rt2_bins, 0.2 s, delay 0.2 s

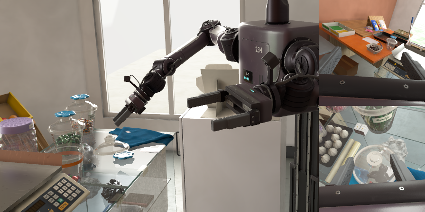R 486 -420 120, 76 -6 -65, -16 -98 -10, 66. L 513 448 376, 100 -2 -7, -2 -99 13, 110. Base. Camera 883 1260 638, -31 -91 -26, -94 34 -6

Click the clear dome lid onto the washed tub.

0 139 127 110 128 130 130 102 129 128 128 128 128 128 0 128 128 128
